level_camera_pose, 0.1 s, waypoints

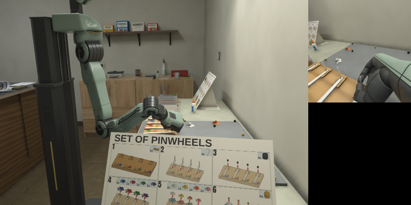R 83 423 1235, -8 78 62, 99 0 12, 0, tips 22 45 128, 25 64 130, 9 53 79, -14 50 71. Base. Camera 498, -1 22 98, 100 2 0
R521606559492578562599500512000t500500500i500500500m500500500r500500500 B500500500

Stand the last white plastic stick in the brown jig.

R521608559488577562599505513000t502502500i500498500r500500499
